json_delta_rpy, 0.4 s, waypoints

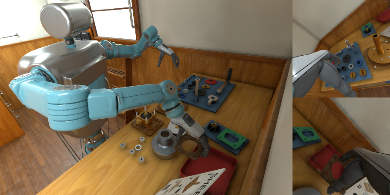R 628 -164 945, -2 -3 -100, 92 -38 0, 87, tips 15 -6 125, 24 96 126, 6 96 126. L 441 356 1041, 0 0 -100, -100 0 0, 96, tips 15 12 123, 21 -106 124, 4 -106 125. Base. Camera 630 -548 1397, -31 78 -54, 95 31 -9

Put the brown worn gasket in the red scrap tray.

{"right": {"position": {"x": 56.4, "y": -41.8, "z": -40.7}, "rotation": {"roll": 0.0, "pitch": -0.5, "yaw": 0.5}, "grip": 0.75, "thumb": {"thumb_x": 0.1, "thumb_y": 4.7, "thumb_z": 1.1}, "index": {"index_x": -0.1, "index_y": -3.0, "index_z": 0.6}, "middle": {"middle_x": -0.2, "middle_y": -2.5, "middle_z": -0.7}}, "base": {"forward": 0.2, "left": 0.1, "turn_left": 0.0}}
